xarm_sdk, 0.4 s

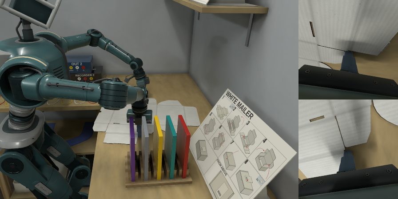R 457 -113 12, 2 1 -100, 96 -27 2, 0. L 564 287 15, 28 -8 -96, 26 97 -1, 0. Base. Camera 294 -1061 664, 19 88 -44, 98 -20 2
right.set_servo_cartesian([457.2, -113.2, 12.2, 179.0, -0.6, 74.3])
right.set_gripper_position(0)
left.set_servo_cartesian([564.0, 287.5, 14.5, -179.4, 16.8, 165.2])
left.set_gripper_position(0)
base.move(0.0, 0.0, 0.0)

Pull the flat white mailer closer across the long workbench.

right.set_servo_cartesian([434.5, -115.5, 21.2, 179.7, -0.2, 72.8])
left.set_servo_cartesian([553.8, 281.5, 24.6, -179.3, 16.2, 163.5])
left.set_gripper_position(7)
base.move(0.1, 0.0, 0.0)
